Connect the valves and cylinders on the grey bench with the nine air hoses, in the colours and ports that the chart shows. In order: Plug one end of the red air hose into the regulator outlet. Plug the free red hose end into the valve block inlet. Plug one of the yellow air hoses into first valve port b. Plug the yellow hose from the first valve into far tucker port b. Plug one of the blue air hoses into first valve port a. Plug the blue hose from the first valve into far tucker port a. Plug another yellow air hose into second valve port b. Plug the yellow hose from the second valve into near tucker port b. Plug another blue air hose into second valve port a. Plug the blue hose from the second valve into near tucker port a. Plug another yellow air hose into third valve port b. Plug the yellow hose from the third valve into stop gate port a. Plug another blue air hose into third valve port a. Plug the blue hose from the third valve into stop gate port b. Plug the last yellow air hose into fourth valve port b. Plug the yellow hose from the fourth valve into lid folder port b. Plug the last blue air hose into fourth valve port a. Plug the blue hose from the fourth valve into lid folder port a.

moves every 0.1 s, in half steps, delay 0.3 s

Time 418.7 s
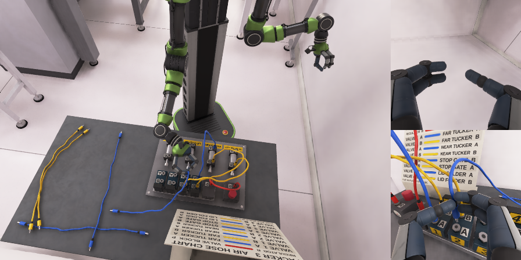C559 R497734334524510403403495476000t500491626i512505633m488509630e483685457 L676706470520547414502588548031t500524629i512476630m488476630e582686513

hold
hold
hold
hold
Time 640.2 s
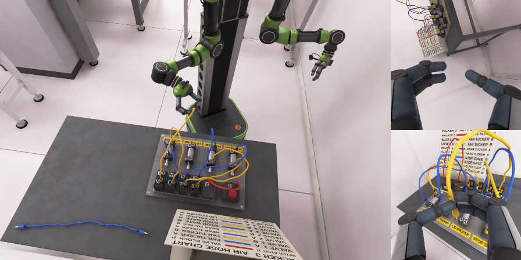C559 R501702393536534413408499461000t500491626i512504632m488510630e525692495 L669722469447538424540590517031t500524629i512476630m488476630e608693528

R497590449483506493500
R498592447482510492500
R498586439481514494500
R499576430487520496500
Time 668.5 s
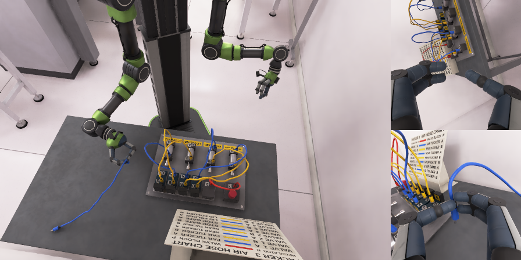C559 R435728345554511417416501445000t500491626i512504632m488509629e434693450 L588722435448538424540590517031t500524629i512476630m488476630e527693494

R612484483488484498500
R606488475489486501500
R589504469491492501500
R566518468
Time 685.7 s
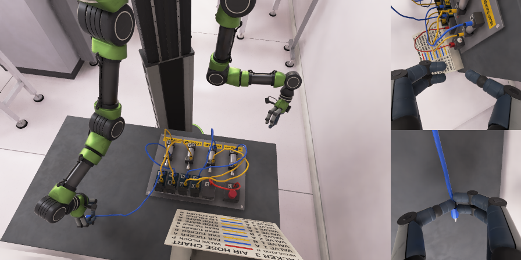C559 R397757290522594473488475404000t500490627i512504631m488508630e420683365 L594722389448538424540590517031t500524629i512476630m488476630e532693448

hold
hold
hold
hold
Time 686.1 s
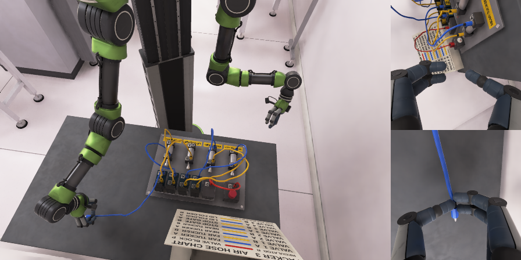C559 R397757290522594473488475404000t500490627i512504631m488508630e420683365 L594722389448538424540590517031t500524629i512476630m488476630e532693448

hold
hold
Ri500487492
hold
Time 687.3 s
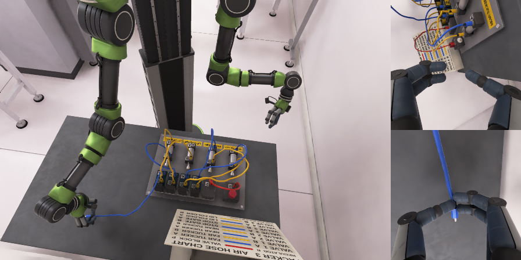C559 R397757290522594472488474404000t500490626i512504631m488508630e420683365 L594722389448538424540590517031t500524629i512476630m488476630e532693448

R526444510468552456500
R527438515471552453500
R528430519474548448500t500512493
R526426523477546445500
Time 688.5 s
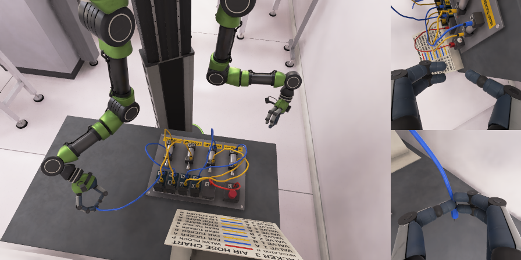C559 R407732294535556425418480447000t500491626i512504632m488508630e429692392 L594722390448538424540590517031t500524629i512476630m488476630e532693448

B495501500
B486502500
B474504500
B464506500
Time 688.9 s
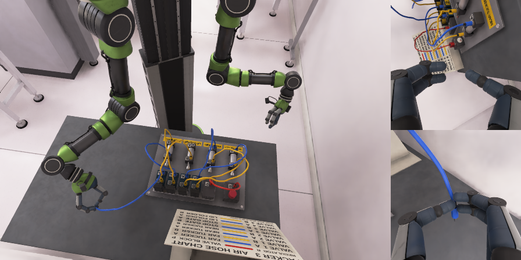C559 R407732294535556425417481447000t500491626i512504632m488508630e429692393 L594722389448538424540590517031t500524629i512476630m488476630e532693449

B454508500
B446509500
B439509500
B435510500
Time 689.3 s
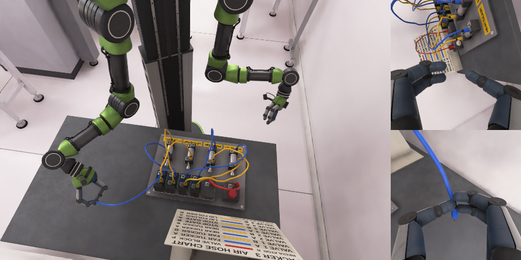C559 R405732305535556425418481447000t500491626i512504632m488508630e426692406 L591722400448538424540590517031t500524629i512476630m488476630e529693462

B431511500
B430512500
B429511500
B431511500
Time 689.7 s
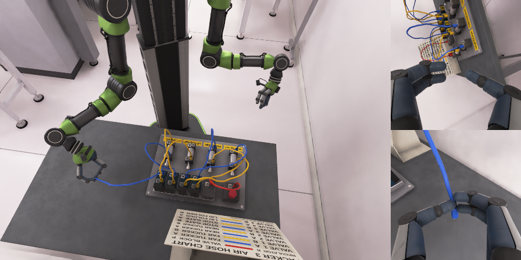C559 R398732330535556425418481447000t500491626i512504632m488508630e419692432 L585722425448538424540590517031t500524629i512476630m488476630e522693488

B435511500
B441510500
B447508499
B455507499
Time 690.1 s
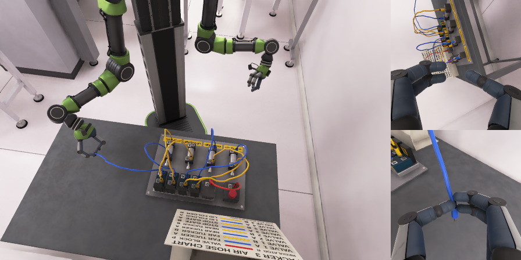C559 R391731359535556425417481447000t500491626i512504632m488508630e412692460 L578722454448538424540590517031t500524629i512476630m488476630e516693516

B464506500
B475504501
B486502500
hold
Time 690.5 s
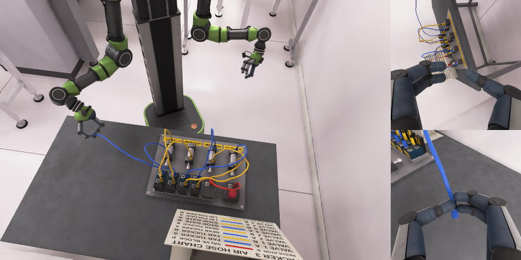C559 R386731380535556425417481447000t500491626i512504632m488508630e408692478 L573722474448538424541590516031t500524629i512476630m488476630e511693534

hold
hold
hold
hold
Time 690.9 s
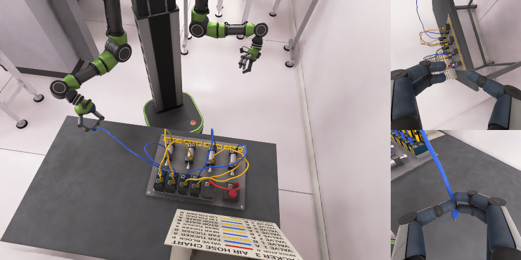C559 R385731385535556425417481447000t500491626i512505633m488509630e407692482 L571722480448538424540590517031t500524629i512476630m488476630e510693538

hold
hold
hold
hold
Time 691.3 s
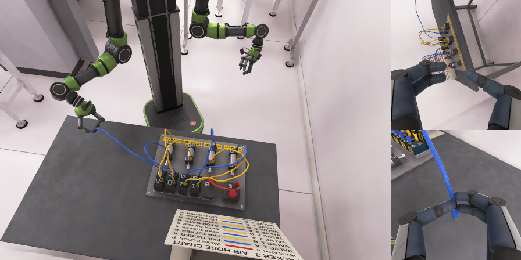C559 R385732384535556425417481447000t500491626i512505634m488509630e407692482 L571722479447538424540590517031t500524629i512476630m488476630e510693538

hold
hold
hold
hold
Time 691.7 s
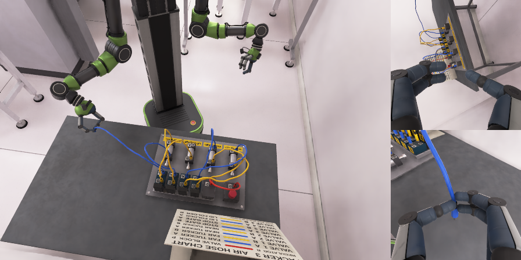C559 R385732384535556425417481447000t500492626i512506634m488509630e407692482 L571722479447538424540590517031t500524629i512476630m488476630e510693538

hold
hold
hold
hold
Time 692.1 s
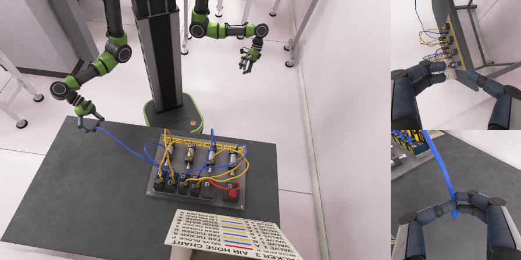C559 R385732384535556425417481447000t500492626i512506634m488509630e407692482 L571722479448538424540590517031t500524629i512476630m488476630e510693538

hold
R526490510497498491500
R555480519496498480500
R585470529492496470500
R601466533492494466500
R609464534488494465500
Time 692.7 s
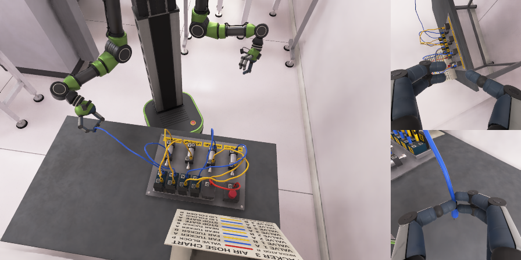C559 R387731384537555425417482447000t500492626i512506634m488509630e408693483 L571722479448538424540590517031t500524629i512476630m488476630e510693538

R609464532487494467500
R611462528486492471500
R612462524486492477500
R613462521486490483500
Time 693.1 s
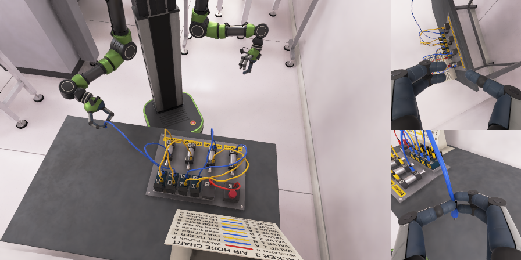C559 R403726389547544424416495445000t500492626i512506634m488509630e415693491 L572722479448538424540590517031t500524629i512476630m488476630e510693538

R614464519485492487500
R615464515484492491500
R615464513486494491500
R616466511488494492500
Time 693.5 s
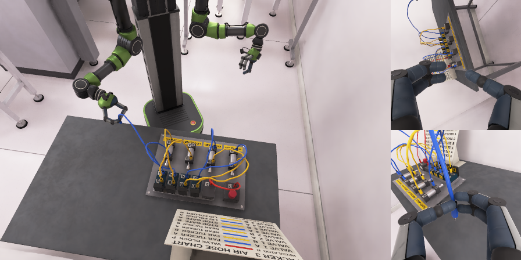C559 R421719393555532423419501442000t500492626i512506634m488509630e420693500 L572722479448538424540590517031t500524629i512476630m488476630e510693538

R616468511488494492500
R617472509490496493500
R617474509490498493500
R618478510492500493500
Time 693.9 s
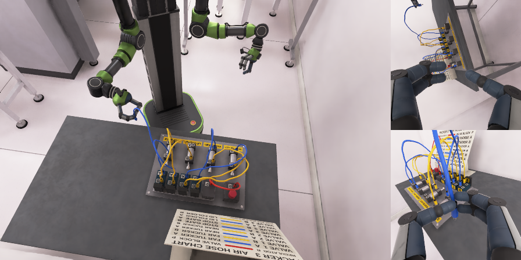C559 R440714394559524423420500439000t500492626i512506634m488509630e421692509 L572722479447538424540590517031t500524629i512476630m488476630e510693538

R619482508492502493500
R620488506492504493500
R621494502494508494500
R621504496494512494500
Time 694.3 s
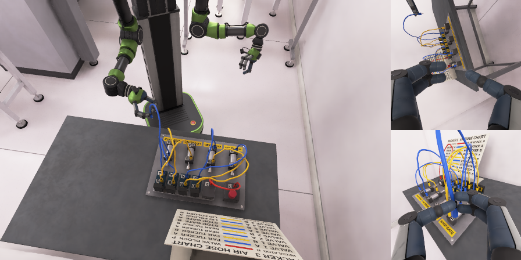C559 R459710396560518422421500439000t500492626i512506634m488509630e417691514 L572722479447538424540590517031t500524629i512476630m488476630e510693538

R619512487494514494500
R614526477493516496500
R606538468494518500500
R595558458496518507500
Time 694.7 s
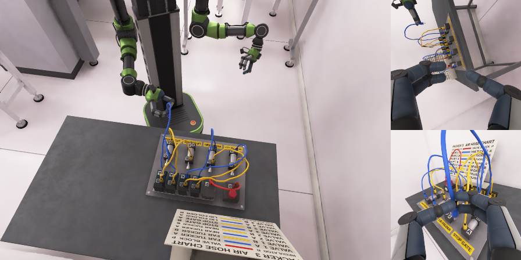C559 R479709396557513419418501443000t500492626i512506634m488509630e410691513 L572722479447538424540590517031t500524629i512476630m488476630e510693538

R578572451496516513500
R561582446497512518500
R544586445498510518500
R530578451500506515500
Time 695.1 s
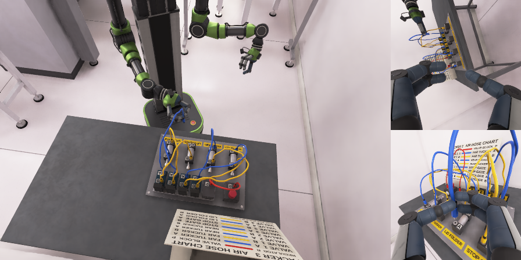C559 R495716390548511413413499451000t500492626i512506634m488509630e411693501 L572722479448538424540590517031t500524629i512476630m488476630e510693538

R519568460
R511556470
R506548475
R503534484
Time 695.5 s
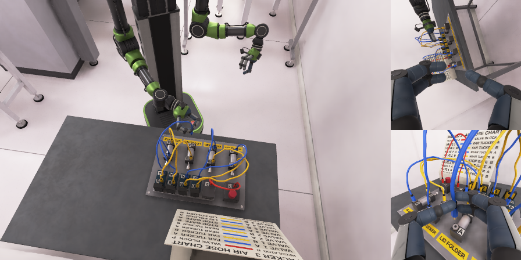C559 R503729381543513410411490456000t500491626i512506634m488509630e418693491 L572722479447538424540590517031t500524629i512476630m488476630e510693538

hold
R501506498
hold
hold
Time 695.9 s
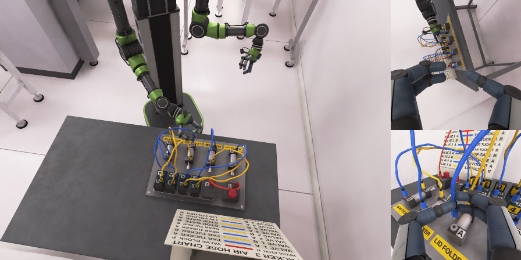C559 R504736377542514410411489456000t500491626i512506634m488509630e421693486 L572722479447538424540590517031t500524629i512476630m488476630e510693538

hold
hold
hold
hold
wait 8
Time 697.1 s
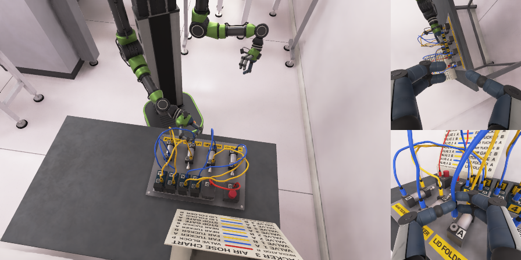C559 R504737377542514410411489456000t500491626i512506634m488509630e421693485 L572722479447538424540590517031t500524629i512476630m488476630e510693538

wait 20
R498516506506502502500
R498532508511502504500
R498534508511502504500
R499526502508500502500
R501514498
R501510496
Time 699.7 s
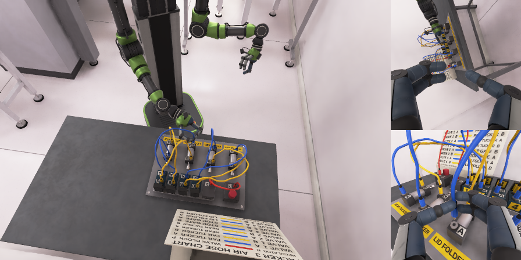C559 R504740378541518411411490456000t500491626i512506634m488509630e421693485 L572722479447538424540590517031t500524629i512476630m488476630e510693538

R501508496
hold
hold
hold
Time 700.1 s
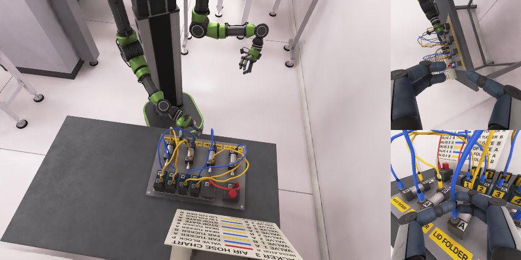C559 R505743377541520411411490456000t500491626i512506634m488509630e422693484 L572722479447538424540590517031t500524629i512476630m488476630e510693538

hold
hold
R498500499
hold
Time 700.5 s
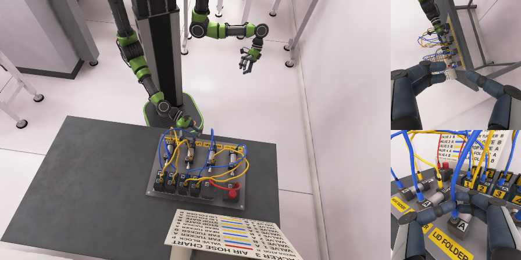C559 R505743377541520411411490456000t500491626i512506634m488509630e422693483 L572722479447538424540590517031t500524629i512476630m488476630e510693538

hold
hold
R498500499
R497502501
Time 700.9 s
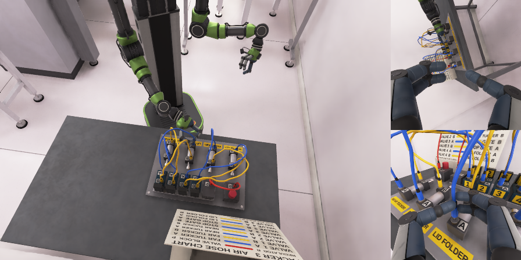C559 R505744377541520411411490456000t500491626i512506634m488509630e423693483 L572722479447538424540590517031t500524629i512476630m488476630e510693538

R497506501
R497506501
R497508501
R497508501
R497512503
R497514503
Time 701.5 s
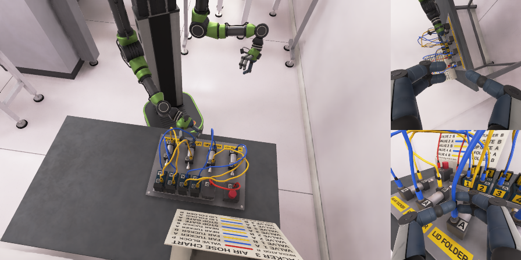C559 R505744377541520411411490456000t500491626i512506634m488509630e423693483 L572722479447538424540590517031t500524629i512476630m488476630e510693538

R497516503
R496520505
R496522505
R494520505
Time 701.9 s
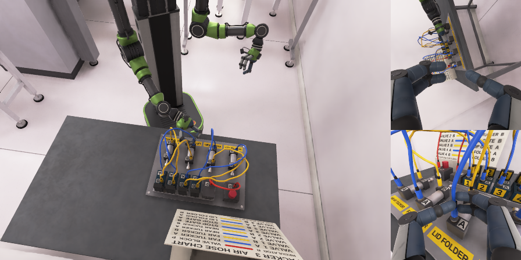C559 R505745377541520411411490456000t500491626i512506634m488509630e423692482 L572722479447538424540590517031t500524629i512476630m488476630e510693538

R495520503
R496514501
R497514497501500503500
R500514494
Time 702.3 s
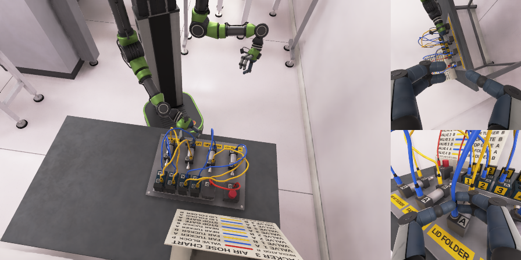C559 R505747378542519411411490456000t500491626i512506634m488509630e424692482 L572722479447538424540590517031t500524629i512476630m488476630e510693538

hold
hold
R497512495
R496512499
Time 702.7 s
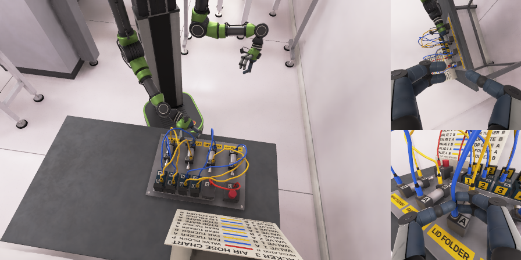C559 R505747378542520411411490456000t500491625i512506634m488509630e424692481 L572722479447538424540590517031t500524629i512476630m488476630e510693538

hold
R496510499
hold
hold
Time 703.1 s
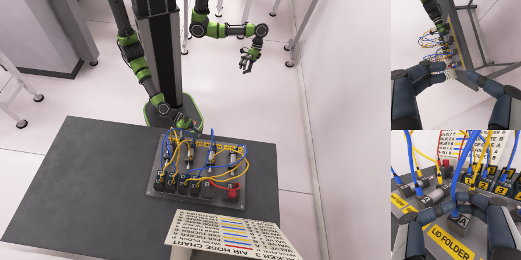C559 R505747377542520411411490456000t500492625i512506634m488509630e424692481 L572722479447538424540590517031t500524629i512476630m488476630e510693538

hold
R498502499
R498494499
R498492499t500505497i500492492m500494496
Rt500494502i500505496m500505499
Rt500486504i500514497m500512501
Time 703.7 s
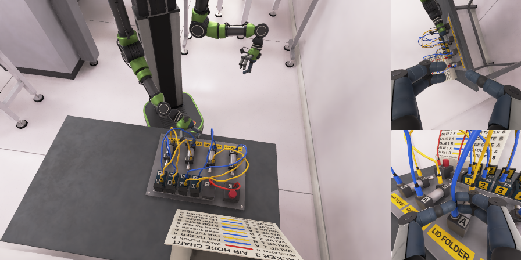C559 R505747378541520411411490456000t500491626i512506634m488509630e423693482 L572722479447538424540590517031t500524629i512476630m488476630e510693538

R500492500t500485505i500515497m500513501
Rt500486503i500514498m500511501
Rt500495501i500507500m500505500
Rt500499500i500502500
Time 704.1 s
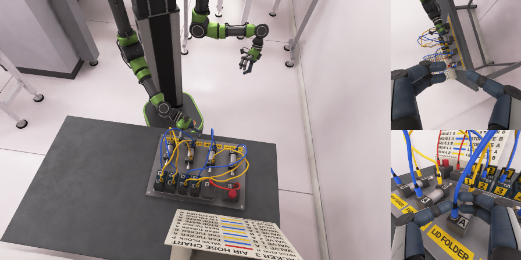C559 R505746377541520411411489456019t500481629i512517631m488517630e423693482 L572722479447538424540590517031t500524629i512476630m488476630e510693538

R497496503
R495480511t500501500
R490462520t500496500i500504500m500505500
R484454533t500492500i500508500m500509500
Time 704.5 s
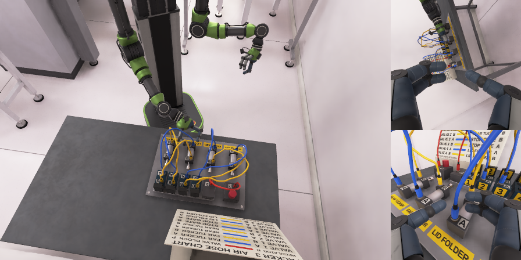C559 R505746377541520411411489456030t500476630i512523630m488522630e423693482 L572722479447538424540590517031t500524629i512476630m488476630e510693538

R480454544t500496500i500504500m500504500
R475456561504502495500t500490505i500510505m500510505
R472452577510506488500t500496500i500504500m500504500
R473442594515510486500t500489510i500511510m500511510
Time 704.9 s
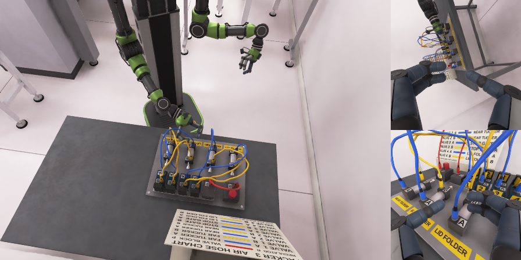C559 R503740381542521411411489456041t500470630i512528630m488528630e419693489 L572722479447538424540590517031t500524629i512476630m488476630e510693538

R477430602518514489500t500494506i500506506m500506506
R483430587518516495500t500488513i500508512m500508512
R490434564516516501500t500492508i500505507m500505507
R498440546516516503500t500493506i500505506m500506506
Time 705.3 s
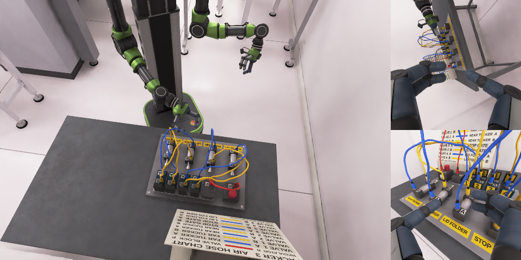C559 R499732395539525411409497459060t500461637i512538638m488538638e409693502 L572722479447538424540590517031t500524629i512476630m488476630e510693538

R501444538515516505500i500505503m500505503
R503442537515518505500t500495500i500507501m500507501
R503440537519522506500t500496500i500506501
R501442532518522503500i500504500
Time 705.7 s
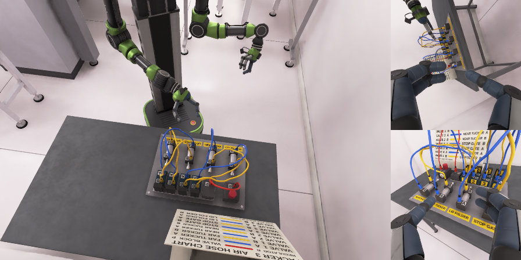C559 R498722404531534411406499467076t500452645i512545646m488545646e402691506 L572722479447538424540590517031t500524629i512476630m488476630e510693538

R498458520512518502500m500502500
hold
hold
hold
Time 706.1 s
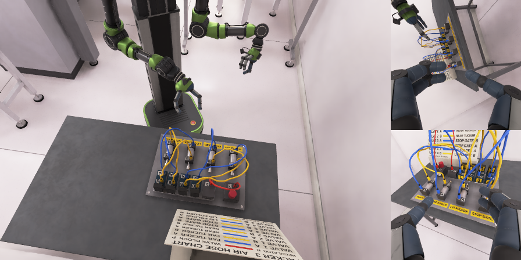C559 R498713409520543412403499477085t500448645i512550647m488550646e400691505 L572722479447538424540590517031t500524629i512476630m488476630e510693538

hold
hold
hold
hold
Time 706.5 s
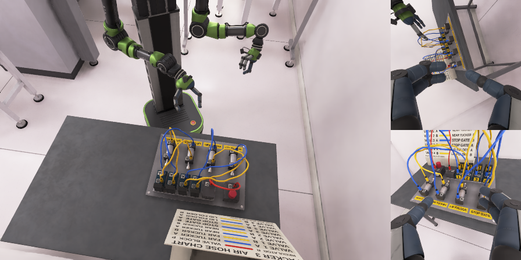C559 R498713410518544412402500479085t500448645i512551647m488551646e400691504 L572722479447538424540590517031t500524629i512476630m488476630e510693538

hold
hold
hold
hold
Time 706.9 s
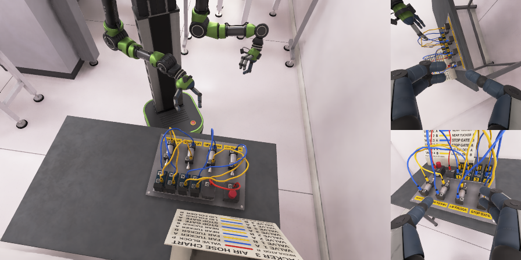C559 R498713410518544412402500479085t500448645i512551647m488551646e400691504 L572722479447538424540590517031t500524629i512476630m488476630e510693538

hold
hold
hold
hold
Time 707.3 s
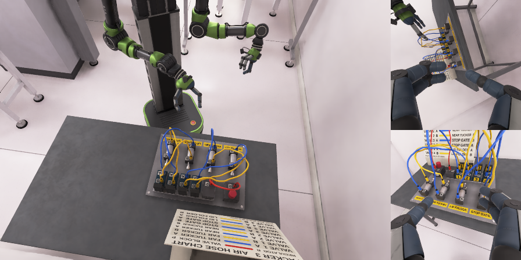C559 R498713410518544412402500479085t500448645i512551647m488551646e400691504 L572722479447538424540590517031t500524629i512476630m488476630e510693538

done
